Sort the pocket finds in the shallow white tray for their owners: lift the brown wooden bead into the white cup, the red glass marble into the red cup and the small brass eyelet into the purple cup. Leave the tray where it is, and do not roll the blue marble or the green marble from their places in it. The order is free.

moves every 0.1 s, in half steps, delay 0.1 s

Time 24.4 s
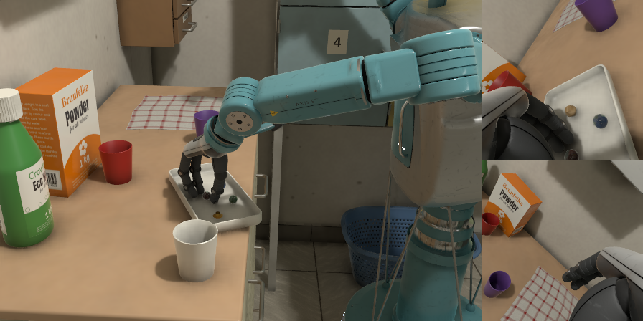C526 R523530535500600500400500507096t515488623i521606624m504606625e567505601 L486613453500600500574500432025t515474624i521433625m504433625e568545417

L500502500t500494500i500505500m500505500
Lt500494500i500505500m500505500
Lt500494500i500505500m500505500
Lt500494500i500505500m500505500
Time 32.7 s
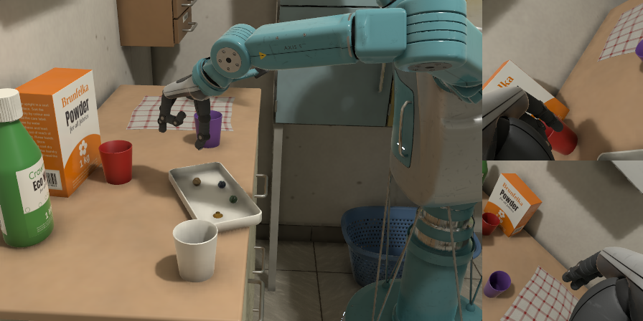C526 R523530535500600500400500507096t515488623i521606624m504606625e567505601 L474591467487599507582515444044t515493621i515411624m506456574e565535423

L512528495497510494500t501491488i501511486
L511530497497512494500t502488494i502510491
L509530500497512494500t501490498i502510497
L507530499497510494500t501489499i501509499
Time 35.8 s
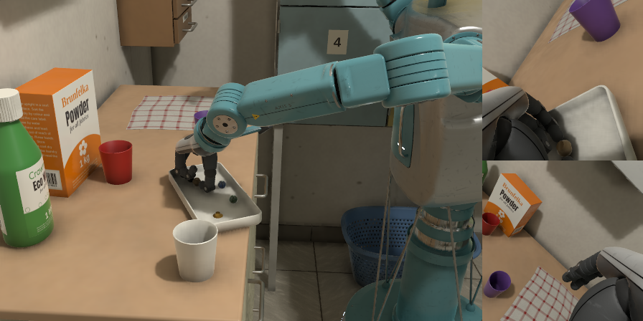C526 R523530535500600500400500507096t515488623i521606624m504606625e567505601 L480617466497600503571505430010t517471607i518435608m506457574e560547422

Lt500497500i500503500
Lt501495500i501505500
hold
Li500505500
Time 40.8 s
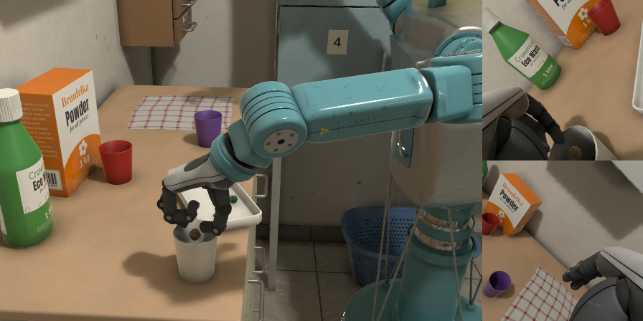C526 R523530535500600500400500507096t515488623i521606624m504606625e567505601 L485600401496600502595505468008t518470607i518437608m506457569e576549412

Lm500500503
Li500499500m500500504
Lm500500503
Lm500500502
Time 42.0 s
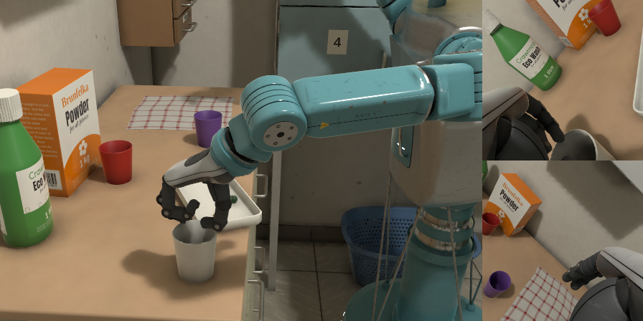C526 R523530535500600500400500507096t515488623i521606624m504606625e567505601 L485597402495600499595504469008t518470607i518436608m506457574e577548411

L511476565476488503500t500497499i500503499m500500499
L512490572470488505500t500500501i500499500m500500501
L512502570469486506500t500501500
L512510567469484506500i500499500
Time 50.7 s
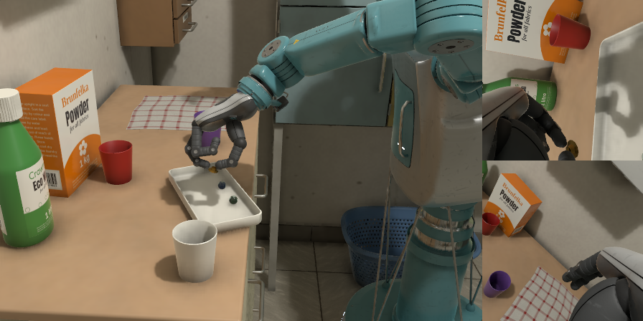C526 R523530535500600500400500507096t515488623i521606624m504606625e567505601 L489596444490583446599504487001t518465607i518442608m507456567e570528424

L485486544500516500500
L487492545500516500500
L489496542500516500500
L489498542502518501500
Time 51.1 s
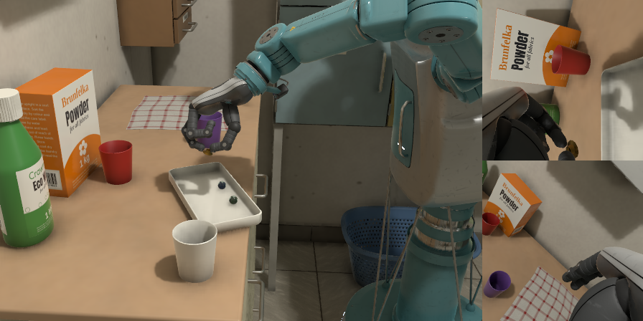C526 R523530535500600500400500507096t515488623i521606624m504606625e567505601 L486593453484583447597504476001t518466607i518442609m507456567e568525427

L490498540502518501500
L491498538500518500500
L493500539500516500500
L495500538500516500500
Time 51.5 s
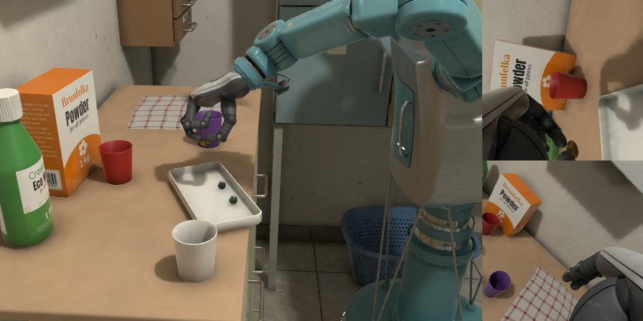C526 R523530535500600500400500507096t515488623i521606624m504606625e567505601 L483592462477583450593504464001t518466607i518442609m507456567e566524430

L496500537500518500500
L496500537502518501500
L498500538502518501500e491512500
L498500538500516500500e489518494
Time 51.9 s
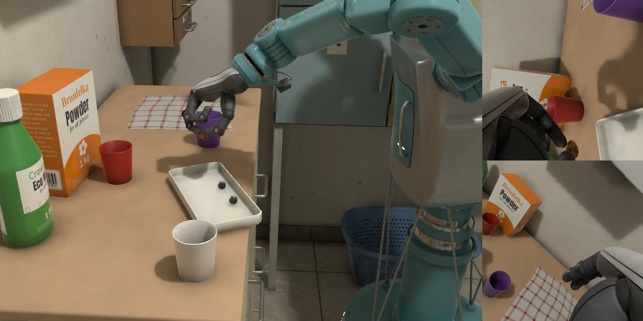C526 R523530535500600500400500507096t515488623i521606624m504606625e567505601 L482592470471583453588504453001t518466607i518442609m507456567e564523432

L499500536501516498500e489514499
L499500536501516498500
L498500538500518500500
L500500538502518501500
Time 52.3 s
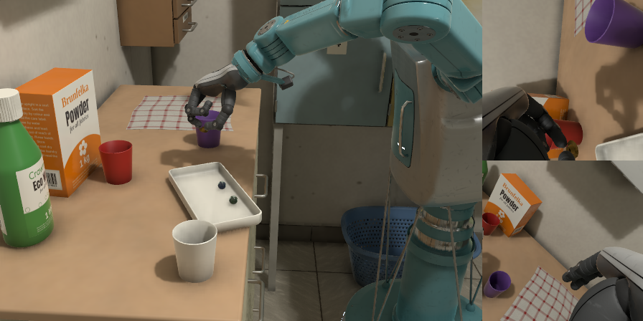C526 R523530535500600500400500506096t515488623i521606624m504606625e567505601 L482592478466584457582504443001t518466607i518442609m507456567e562526432

L501500537502518501500
L501500537500516500500e487510507
L500500538500516500500e487514502
L499500540500516500500e486514504
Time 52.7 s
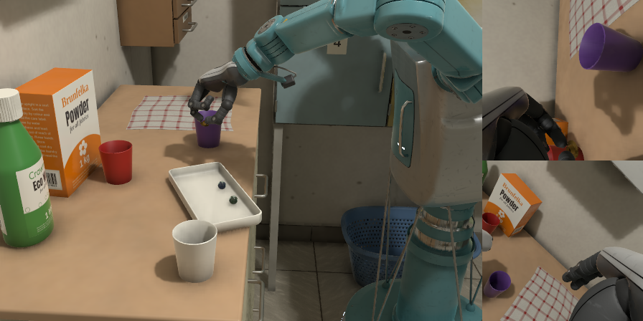C526 R523530535500600500400500507096t515488623i521606624m504606625e567505601 L482592486461584462574504433001t518466607i518442609m507456567e560526434

L499500540500518500500
L500500543500518500500e485508510
L501500546502518501500e484514509
L501500546502516501500e482512513
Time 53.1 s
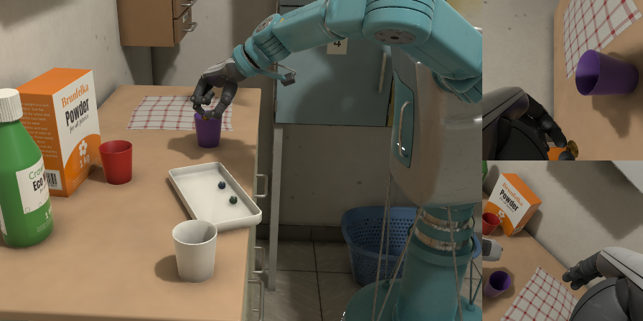C526 R523530535500600500400500507096t515488623i521606624m504606625e567505601 L482592495456584467565504424001t518466607i518442609m507456567e557528436

L500500547500516500500e482508517
L499500549500516500500e481508519
L500502547500514500500e479514518
L498502542500510500500e481510519
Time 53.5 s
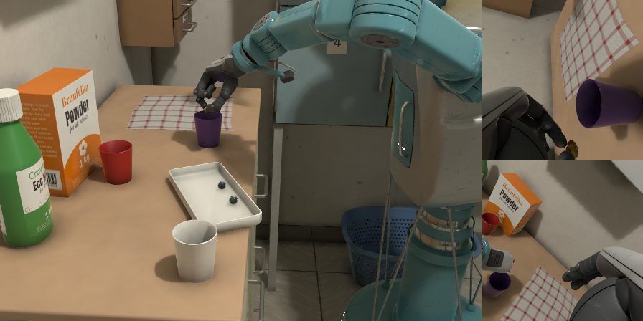C526 R523530536500600500400500507096t515488623i521606624m504606625e567505601 L482592505453584472555504417001t518466607i518442609m507456567e553530439

L499504540500508500500e483506518
L499504536502506501500
L500508530
L499508522
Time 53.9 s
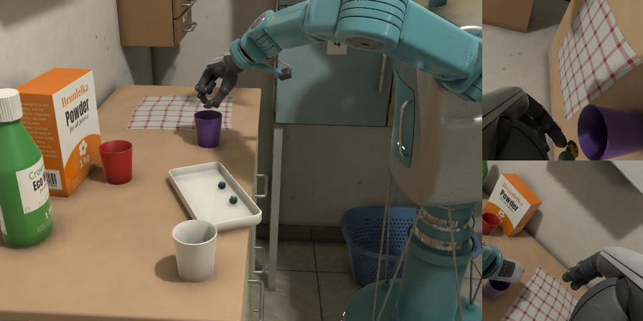C526 R523530535500600500400500506096t515488623i521606624m504606625e567505601 L481593514451584476550504414001t518466607i518442609m507456567e549532443

L500508516
L500506509
hold
hold
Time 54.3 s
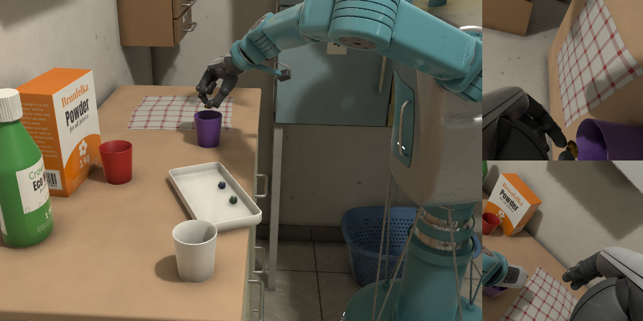C526 R523530536500600500400500507096t515488623i521606624m504606625e567505601 L481594518451584476550505413001t518466607i518442609m507456567e547532446

hold
L499508497
L499514497498500499500
L498518499
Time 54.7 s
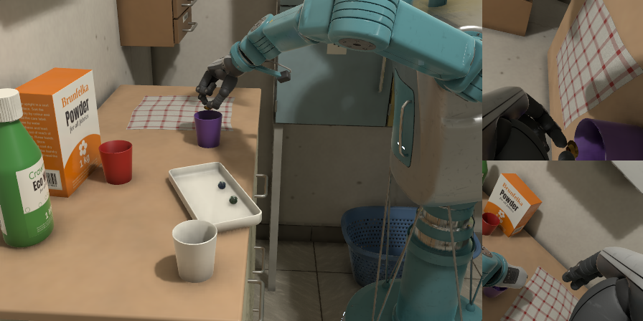C526 R523530535500600500400500507096t515488623i521606624m504606625e567505601 L481595517451584476550504413001t518466607i518442609m507456567e547533446

L500518500t500499499
L500512500t500499500i500501500
Lt500501500i500499500
Lt500501500i500498500
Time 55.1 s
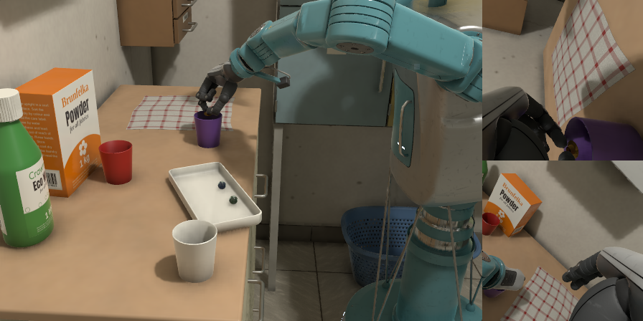C526 R523530535500600500400500507096t515488623i521606624m504606625e567505601 L481598517451584475550504413001t518466607i518442609m507456567e546534446

Lt500503500i500497500
Lt500504500i499494499m500500502
Lt500503500m500501505
Li499497499
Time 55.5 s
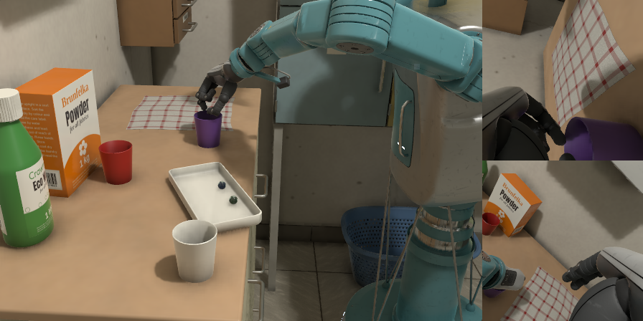C526 R523530535500600500400500507096t515488623i521606624m504606625e567505601 L481598517451584475550504413007t518469606i518438608m507456569e546534446

Lm500500504
hold
Lm500500502
hold
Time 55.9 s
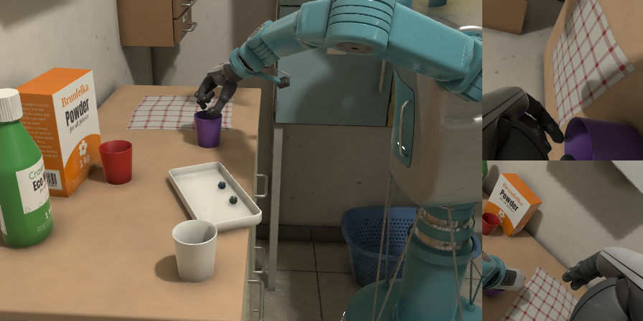C526 R523530535500600500400500507096t515488623i521606624m504606625e567505601 L481598517451584475550504413008t518470606i518436608m507456573e546534446

hold
L500486500
L501470498
L502456496e513482493
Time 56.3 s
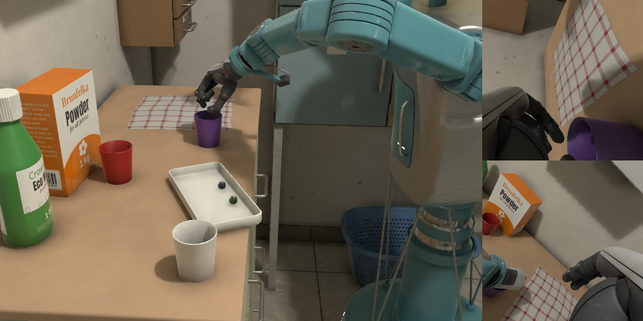C526 R523530535500600500400500507096t515488623i521606624m504606625e567505601 L481596517451584475550504413008t518470606i518436608m507457574e546533446

L502446492501500498500t500503500i500497500e515488485
L506440485503500490500t499509500i499492500e518486483
L511438479506500485500t497513501i498487500
L520444475509500480500t498515506i498484507
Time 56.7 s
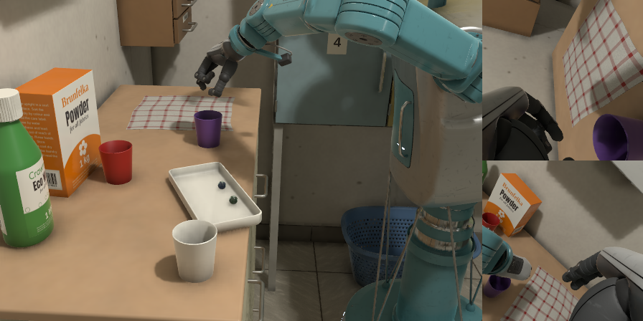C526 R523530535500600500400500507096t515488623i521606624m504606625e567505601 L482585515455586477550503413016t517475607i517431608m507457574e550530444

L524450468510500478500t498515513i499482516
L527460462510500478500t500517516i500485516
L527468462509500480500t501520512i500483510
L527476467507500483500t501519505i500485502
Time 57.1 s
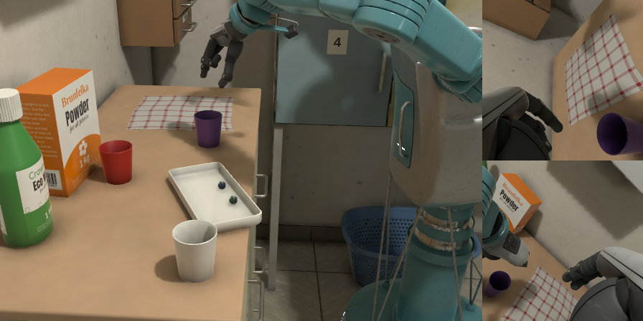C526 R523530535500600500400500507096t515488623i521606624m504606625e567505601 L488575508468593483550501414047t515495622i515409624m507457574e555528438

L524480472506500485500t500513500i500488499
L520482475504500488500t499507498
L516486479504500493500
L508492489
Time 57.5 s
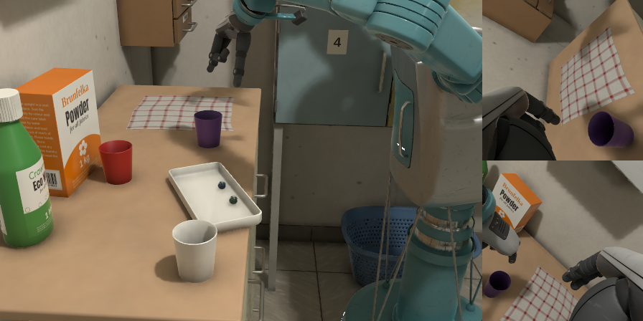C526 R523530535500600500400500507096t515488623i521606624m504606625e567505601 L493571502477596487550500413070t515511623i515395624m507457574e559529432

hold
hold
hold
hold
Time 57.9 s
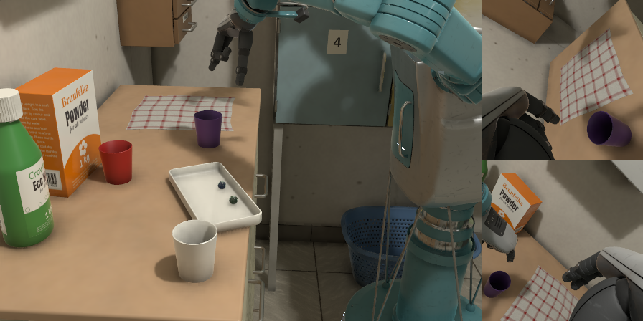C526 R523530535500600500400500507096t515488623i521606624m504606625e567505601 L494571502478597487550500413071t515512623i515394623m507457574e560529431

hold
hold
hold
hold
hold
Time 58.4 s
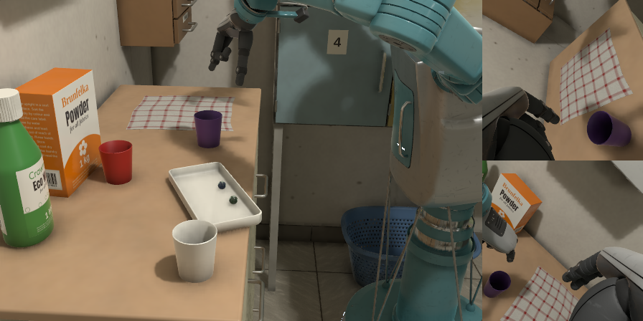C526 R523530535500600500400500507096t515488623i521606624m504606625e567505601 L494571502478597487550500413071t515512623i515394623m507457574e560529431

hold
hold
hold
hold
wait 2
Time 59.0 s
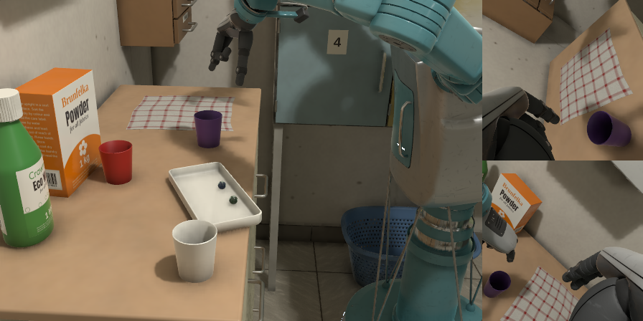C526 R523530535500600500400500507096t515488623i521606624m504606625e567505601 L494571502478597487550500413071t515512623i515394623m507457574e560529431

hold
hold
hold
hold
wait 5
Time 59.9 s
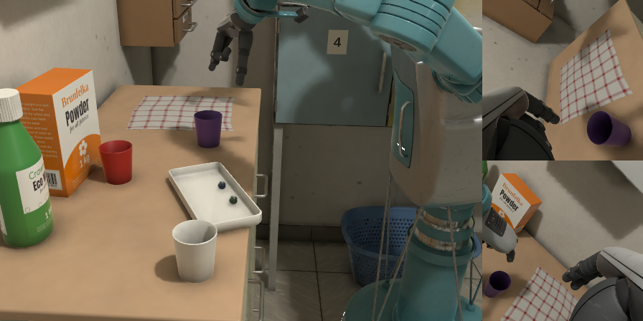C526 R523530535500600500400500507096t515488623i521606624m504606625e567505601 L494571502478597487550500413071t515512623i515394623m507457574e560529431

hold
hold
hold
hold
hold
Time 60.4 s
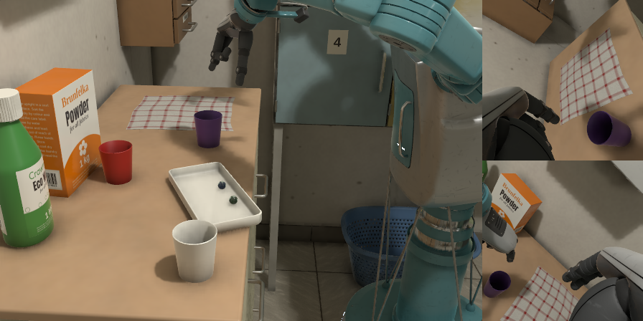C526 R523530535500600500400500507096t515488623i521606624m504606625e567505601 L494571502478597487550500413071t515512623i515394623m507457574e560529431

hold
hold
hold
hold
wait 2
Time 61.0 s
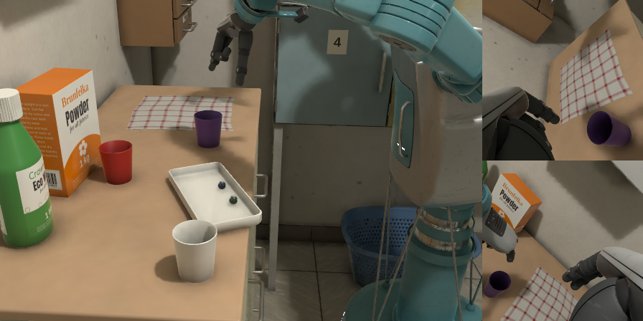C526 R523530535500600500400500507096t515488623i521606624m504606625e567505601 L494571502478597487550500413071t515512623i515394623m507457574e560529431

hold
hold
hold
hold
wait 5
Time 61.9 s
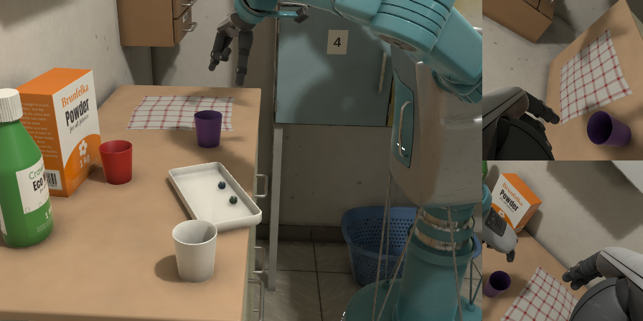C526 R523530535500600500400500507096t515488623i521606624m504606625e567505601 L494571502478597487550500413071t515512623i515394623m507457574e560529431

hold
hold
hold
hold
hold
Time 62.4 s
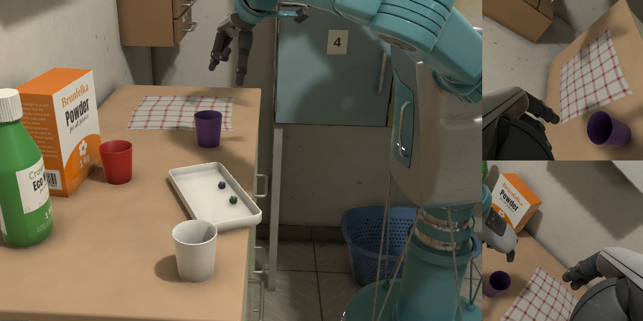C526 R523530535500600500400500507096t515488623i521606624m504606625e567505601 L494571502478597487550500413071t515512623i515394623m507457574e560529431

hold
hold
hold
hold
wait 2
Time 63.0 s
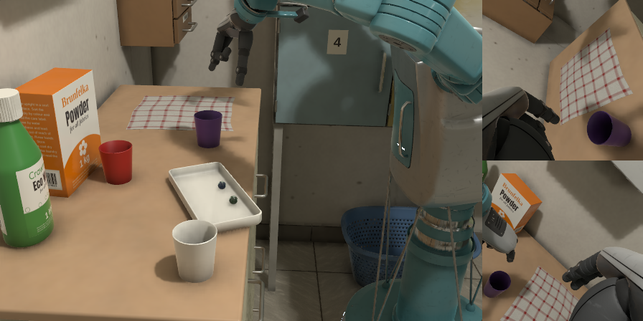C526 R523530535500600500400500507096t515488623i521606624m504606625e567505601 L494571502478597487550500413071t515512623i515394623m507457574e560529431

hold
hold
hold
hold
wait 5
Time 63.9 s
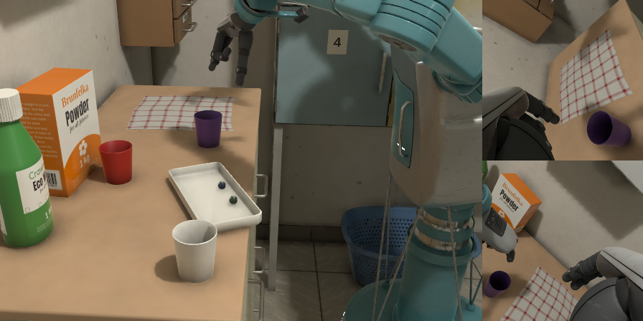C526 R523530535500600500400500507096t515488623i521606624m504606625e567505601 L494571502478597487550500413071t515512623i515394623m507457574e560529431

hold
hold
hold
hold
hold
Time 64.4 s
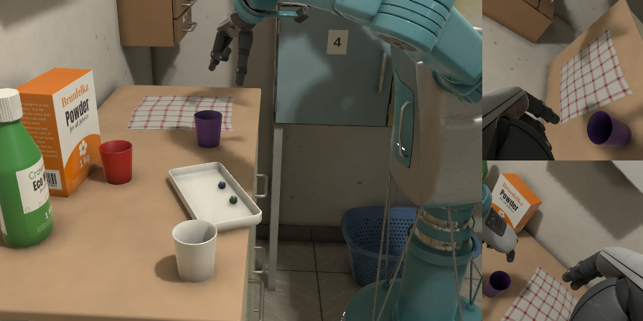C526 R523530535500600500400500507096t515488623i521606624m504606625e567505601 L494571502478597487550500413071t515512623i515394623m507457574e560529431

hold
hold
hold
hold
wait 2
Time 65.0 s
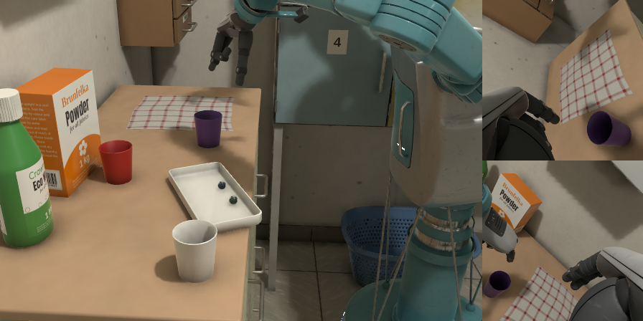C526 R523530535500600500400500507096t515488623i521606624m504606625e567505601 L494571502478597487550500413071t515512623i515394623m507457574e560529431

hold
hold
hold
hold
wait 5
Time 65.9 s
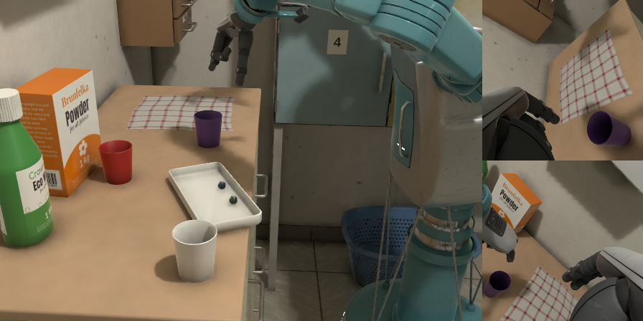C526 R523530535500600500400500507096t515488623i521606624m504606625e567505601 L494571502478597487550500413071t515512623i515394623m507457574e560529431

hold
hold
hold
hold
hold
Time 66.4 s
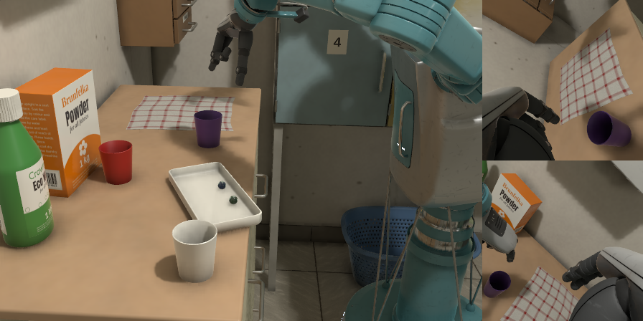C526 R523530535500600500400500507096t515488623i521606624m504606625e567505601 L494571502478597487550500413071t515512623i515394623m507457574e560529431

hold
hold
hold
hold
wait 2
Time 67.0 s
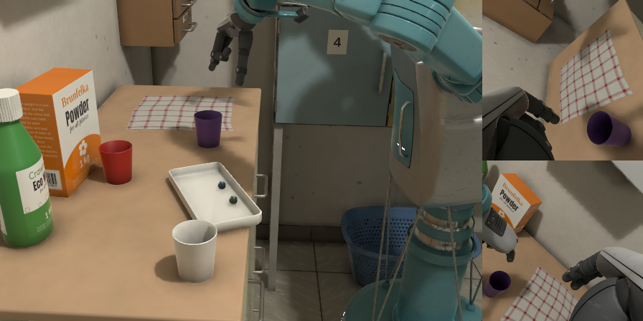C526 R523530535500600500400500507096t515488623i521606624m504606625e567505601 L494571502478597487550500413071t515512623i515394623m507457574e560529431

hold
hold
hold
hold
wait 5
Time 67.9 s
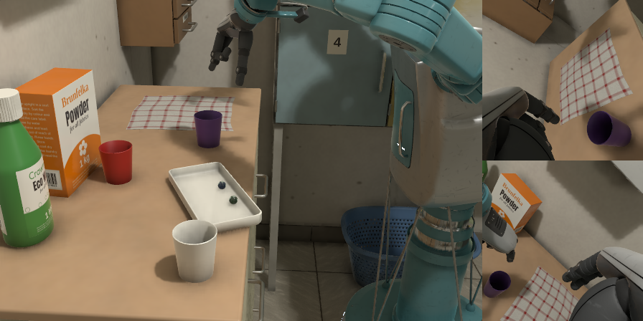C526 R523530535500600500400500507096t515488623i521606624m504606625e567505601 L494571502478597487550500413071t515512623i515394623m507457574e560529431

hold
hold
hold
hold
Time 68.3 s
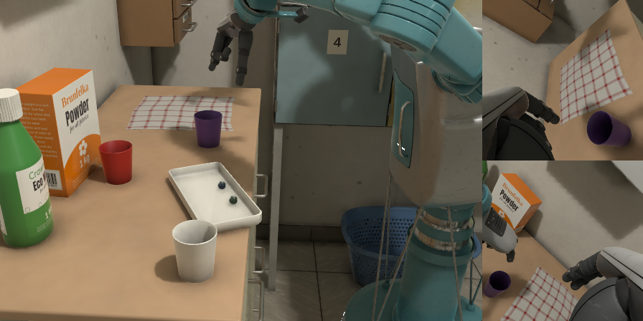C526 R523530535500600500400500507096t515488623i521606624m504606625e567505601 L494571502478597487550500413071t515512623i515394623m507457574e560529431

done
